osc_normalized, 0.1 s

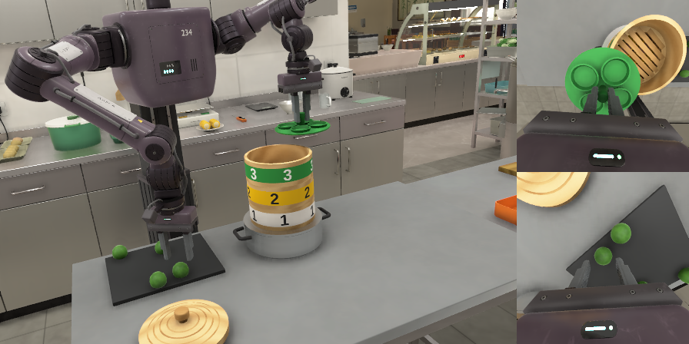R 428 -232 72, 0 0 -100, -78 -63 0, 48. L 449 185 333, 0 1 -100, -35 -94 -1, 17. Base. Camera 1291 -611 584, -76 57 -33, 62 78 -8

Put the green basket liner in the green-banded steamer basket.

[0.001, -0.002, -0.001, 0.000, 0.000, 0.000, 0.13, 0.019, -0.142, -0.026, 0.003, 0.001, -0.062, 1.00, 0.000, 0.000, 0.000]
